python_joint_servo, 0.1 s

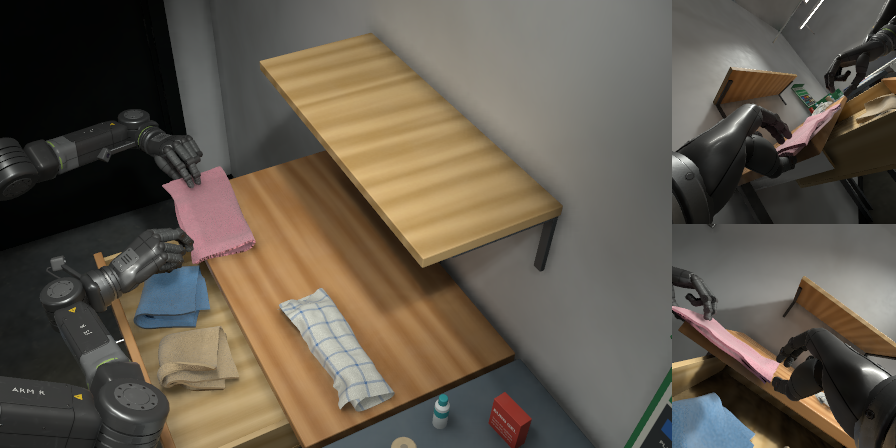R joints 71 17 -101 111 -32 -85 97, 514 70 820, 76 19 -61, 59 15 79, 22, tips 15 28 124, 23 65 125, 6 66 125, -10 40 66, -21 39 60. L joints 55 31 -11 33 -57 92 81, 602 288 792, 26 -79 -55, -17 53 -83, 24, tips 15 -26 124, 24 -65 125, 6 -64 125, -10 -40 66, -22 -40 60. Torso joints 189. Base. Camera 348 -911 1771, 32 66 -68, 89 -45 -1
right.servo_j([1.234, 0.289, -1.767, 1.931, -0.561, -1.475, 1.693])
right.gripper.move(0.022)
right.move_thumb(0.015, 0.028, 0.124)
right.move_index(0.023, 0.065, 0.125)
right.move_middle(0.006, 0.066, 0.125)
right.move_ring(-0.010, 0.040, 0.066)
right.move_little(-0.021, 0.039, 0.060)
left.servo_j([0.957, 0.541, -0.194, 0.575, -0.999, 1.613, 1.413])
left.gripper.move(0.024)
left.move_thumb(0.015, -0.026, 0.124)
left.move_index(0.024, -0.065, 0.125)
left.move_middle(0.006, -0.064, 0.125)
left.move_ring(-0.010, -0.040, 0.066)
left.move_little(-0.022, -0.040, 0.060)
torso.move(0.189)
base.move(0.000, 0.000, 0.000)

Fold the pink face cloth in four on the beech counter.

right.gripper.move(0.023)
right.move_index(0.024, 0.066, 0.125)
left.servo_j([0.949, 0.553, -0.201, 0.614, -1.007, 1.596, 1.439])
left.gripper.move(0.016)
left.move_thumb(0.015, -0.031, 0.124)
left.move_index(0.024, -0.061, 0.125)
left.move_middle(0.006, -0.059, 0.125)
left.move_little(-0.021, -0.040, 0.060)
